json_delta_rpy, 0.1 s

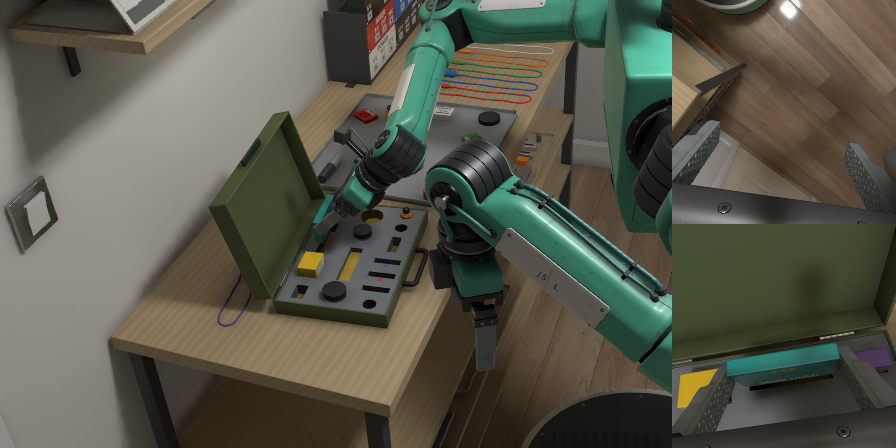R 637 -82 94, 70 -10 -71, -15 -99 0, 91. L 342 491 343, -1 0 -100, -30 96 0, 110. Base. Camera 295 1333 1118, 19 -79 -59, -98 -16 -10

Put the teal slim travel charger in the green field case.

{"right": {"position": {"x": 0.4, "y": 0.3, "z": -2.4}, "grip": 0.74}}
